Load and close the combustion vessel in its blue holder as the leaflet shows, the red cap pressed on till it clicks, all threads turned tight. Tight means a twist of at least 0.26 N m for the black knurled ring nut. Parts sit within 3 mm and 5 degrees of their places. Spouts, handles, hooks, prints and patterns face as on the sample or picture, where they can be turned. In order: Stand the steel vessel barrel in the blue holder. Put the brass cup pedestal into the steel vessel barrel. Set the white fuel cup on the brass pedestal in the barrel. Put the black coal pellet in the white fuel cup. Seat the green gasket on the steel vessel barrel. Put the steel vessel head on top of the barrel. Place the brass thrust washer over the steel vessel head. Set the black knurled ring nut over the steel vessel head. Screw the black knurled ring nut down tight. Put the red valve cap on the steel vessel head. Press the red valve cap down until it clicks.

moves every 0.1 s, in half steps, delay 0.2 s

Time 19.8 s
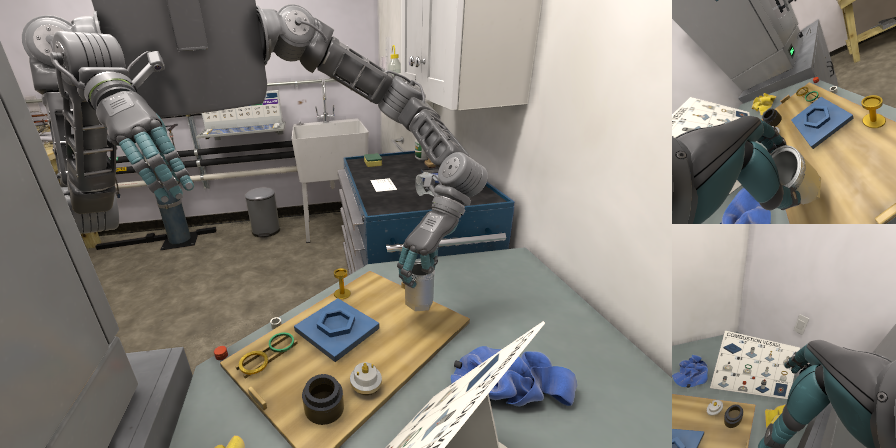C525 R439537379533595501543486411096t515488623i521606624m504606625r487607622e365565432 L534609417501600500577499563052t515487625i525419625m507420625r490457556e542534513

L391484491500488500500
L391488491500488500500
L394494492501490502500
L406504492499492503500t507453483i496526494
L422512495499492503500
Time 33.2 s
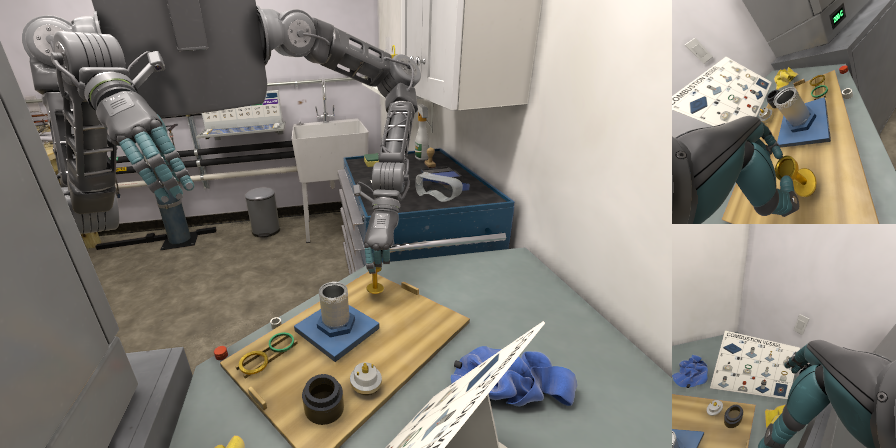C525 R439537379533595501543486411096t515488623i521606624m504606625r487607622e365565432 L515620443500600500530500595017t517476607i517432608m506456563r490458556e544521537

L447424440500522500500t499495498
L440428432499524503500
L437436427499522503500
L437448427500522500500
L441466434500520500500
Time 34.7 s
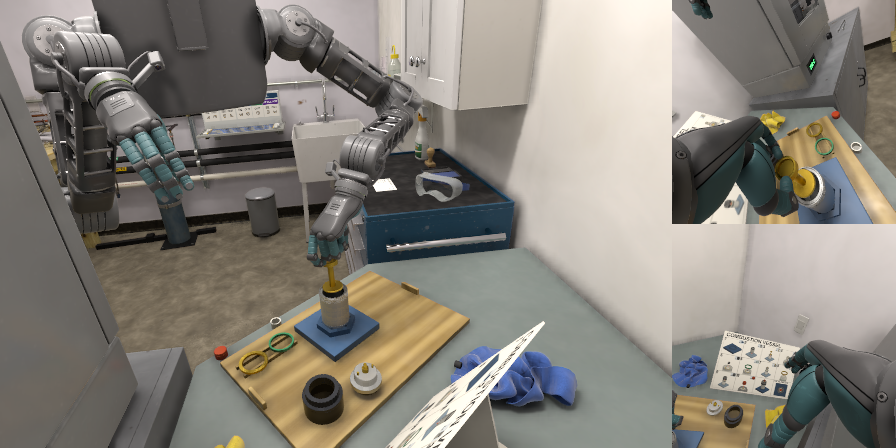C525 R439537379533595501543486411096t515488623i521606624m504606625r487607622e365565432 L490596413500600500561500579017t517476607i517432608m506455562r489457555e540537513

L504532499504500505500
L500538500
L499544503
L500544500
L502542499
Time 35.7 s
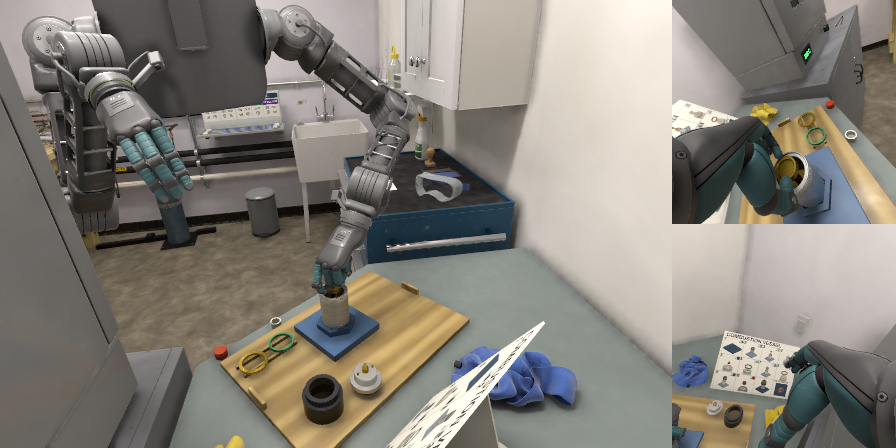C525 R439537379533595501543486411096t515488623i521606624m504606625r487607622e365565432 L491613413497600502561500579017t517476607i517432608m506455562r489457555e536542512

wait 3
L500500500t500497499i500504499
L498500501t499500500i500501500
Lt500502500i500498500
Lt500505501i500495500
Lt500505500i499493500m500501504r500501504
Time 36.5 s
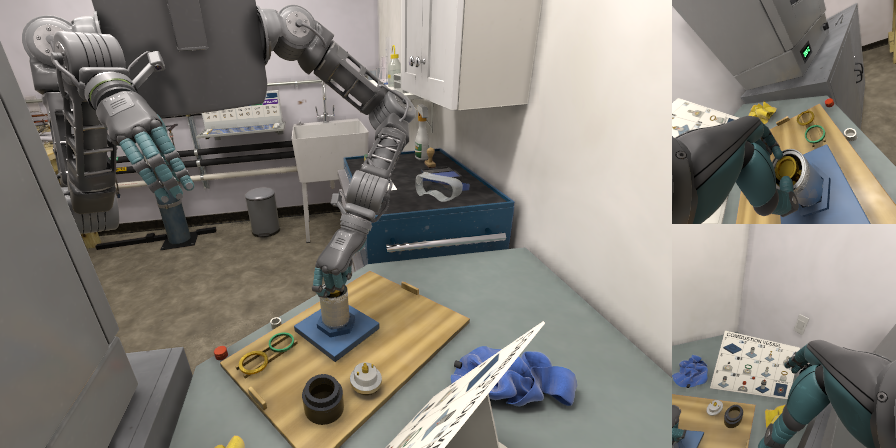C525 R439537379533595501543486411096t515488623i521606624m504606625r487607622e365565432 L491614414497600502561500579017t516476607i517433608m506455562r489457555e535543512

Lm500502507r500501505
Lt500501499m500501508r501501505
Lm500501507r501501506
Lm500500505
Lr500501505
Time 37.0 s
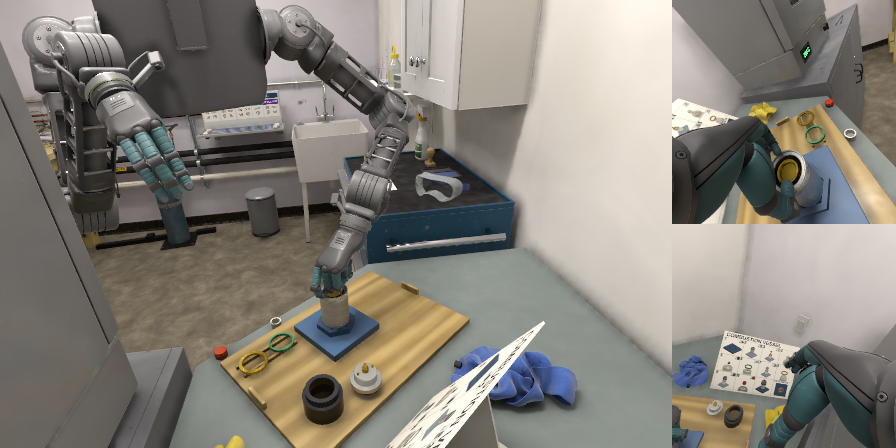C525 R439537379533595501543486411096t515488623i521606624m504606625r487607622e365565432 L490614413497600502561500579024t516481607i516426608m506457570r490458560e535543512

hold
L500498500m500500501
L500490500
L498478501
L487474505t500499499i500502499
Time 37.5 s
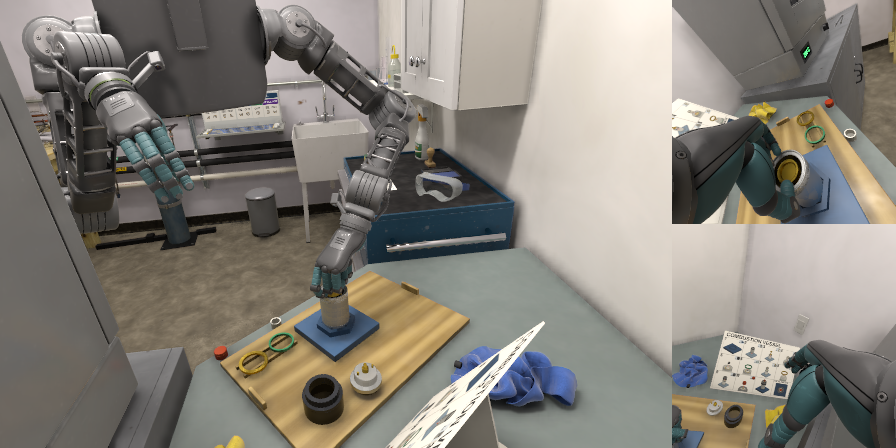C525 R439537379533595501543486411096t515488623i521606624m504606625r487607622e365565432 L490614414497600502561500579024t516481607i516426608m506457574r490460566e535543512

L465480510500502500500t500497499i501504499m500500498r500500498
L440500516499502498500t500499500i500501500m500499500r500501500
L421520521499504498500t500497500i500503500m500500499r500500499
L411536524t500501500i500501500m500500501r500500501
L412546526497504499500t500499500i500500501m500500501
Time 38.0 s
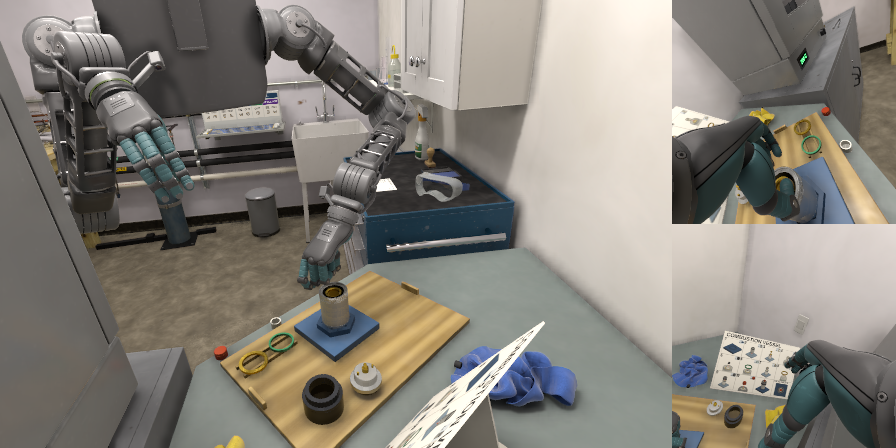C525 R439537379533595501543486411096t515488623i521606624m504606625r487607622e365565432 L482611416498600502562500578022t516479606i517428607m506456573r490460565e535543513

L416552525i500499500
L419560524497502499500
L430560518499502498500
L444560515499504498500
L465550508
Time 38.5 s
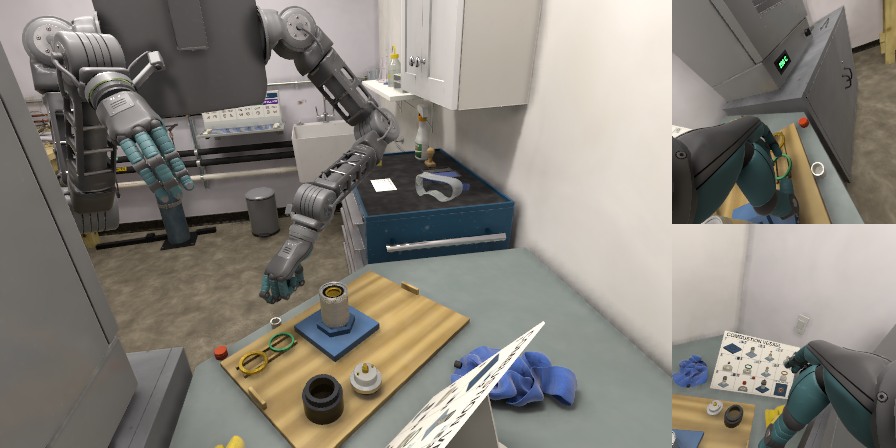C525 R439537379533595501543486411096t515488623i521606624m504606625r487607622e365565432 L461624422499600500564500577020t516478606i517428607m506456574r490460566e524553513

L483540506
L494524502
hold
L500502500
hold
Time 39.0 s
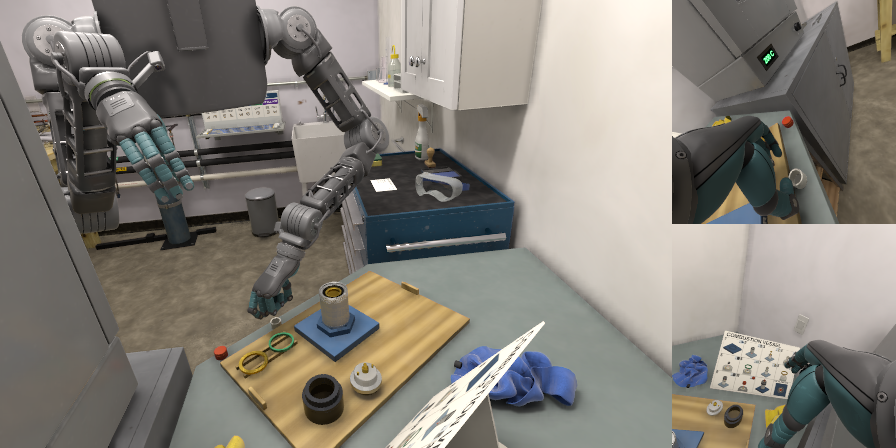C525 R439537379533595501543486411096t515488623i521606624m504606625r487607622e365565432 L454634423500600500565500576020t516478606i517428607m506456574r490460566e517558513

hold
L502512499
L502524499
L500534500
L500536500t501495500i500505500
L500532500
L500524500
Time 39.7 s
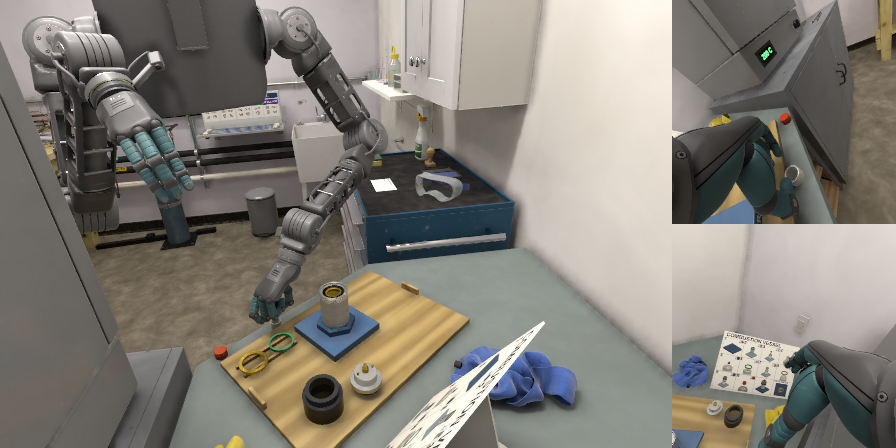C525 R439537379533595501543486411096t515488623i521606624m504606625r487607622e365565432 L455638423499600500565500576020t516478606i517428607m506456574r490460566e516559512

Li500505500
Lt500499500
Lt500499500i500505500
Lt500497500i500505500
Lt500501500i500501500
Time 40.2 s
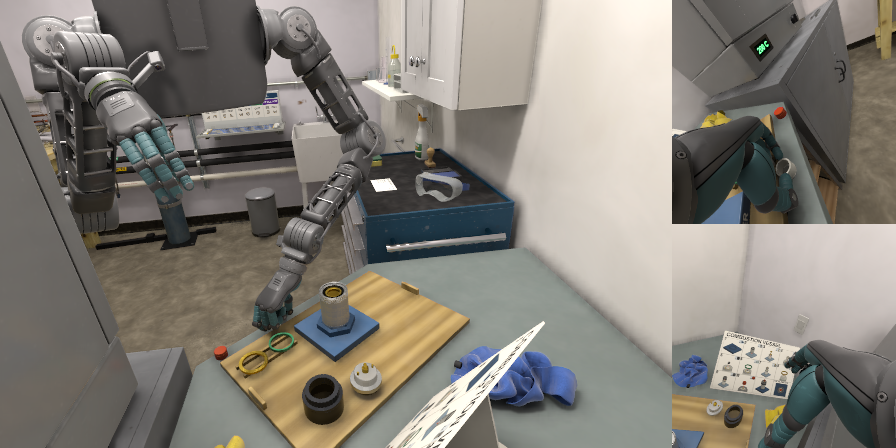C525 R439537379533595501543486411096t515488623i521606624m504606625r487607622e365565432 L454643423499600500565500576012t517473606i518435608m506456574r490460566e514560511

Lt500498499i500502499m500500498r500500498
L500502500m500500497r500500497
Lt501496499i501503499m500500497
Lm500500497r500500497
Li501504498m500500497r500500497
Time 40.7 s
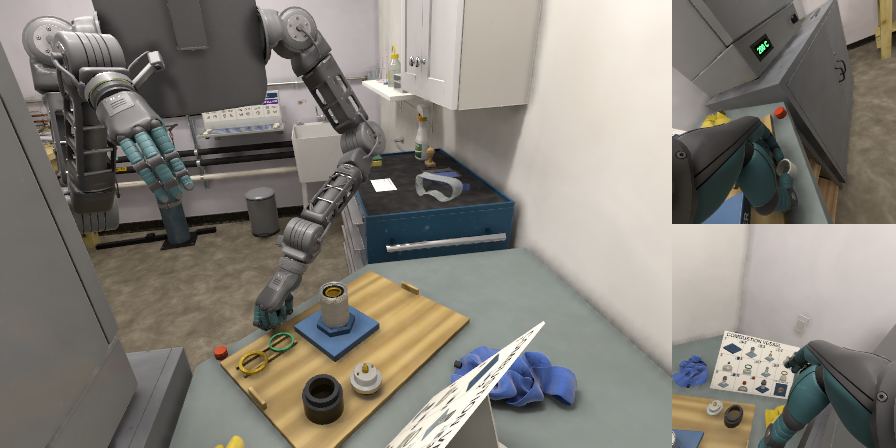C525 R439537379533595501543486411096t515488623i521606624m504606625r487607622e365565432 L455643423500600500565500576011t517472606i518437608m506456573r490460565e514560511

Lm500500497
Lm500500497r500499498
hold
hold
L500490500
L500478500
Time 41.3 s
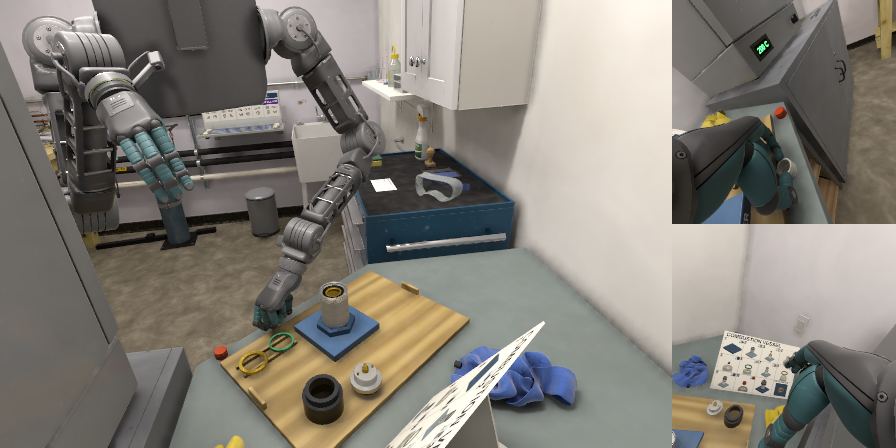C525 R439537379533595501543486411096t515488623i521606624m504606625r487607622e365565432 L455643423500600500565500576009t518471606i518437608m506456567r490459560e514560511

L502462499
L506452498
L512440498500498500500
L521430495
L537422489500498500500
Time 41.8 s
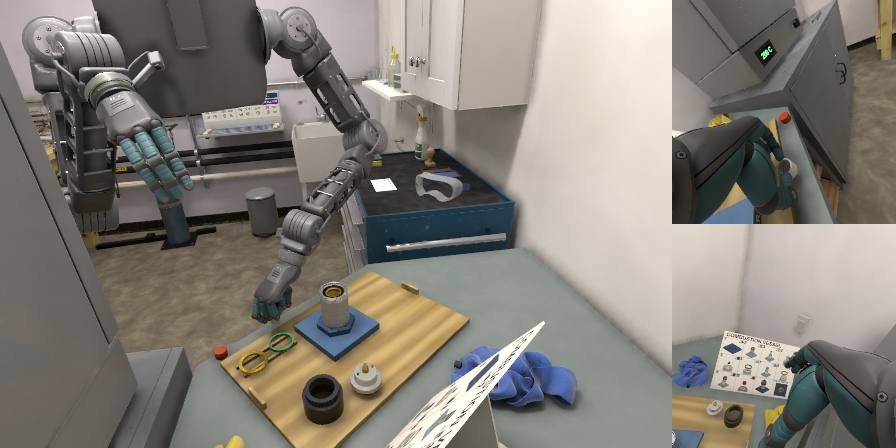C525 R439537379533595501543486411096t515488623i521606624m504606625r487607622e365565432 L455636423500600500565500576009t518471607i518437608m506456567r490459560e516558512

L554418484500498500500
L571422480500496500500
L583430476
L591444475500498500500
L594456472500498500500
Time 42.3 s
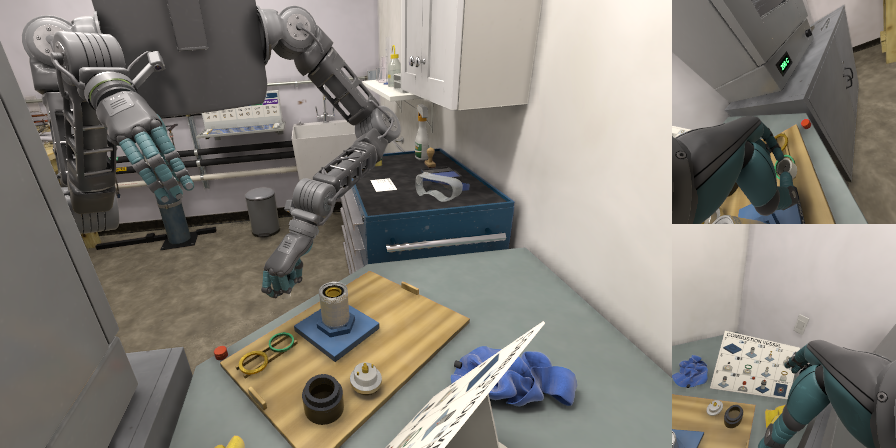C525 R439537379533595501543486411096t515488623i521606624m504606625r487607622e365565432 L465617420500600500564500577009t518471607i518437608m506456567r490459560e526551514

L586472474500496500500
L572486477
L546504486
L525516493
L508516499
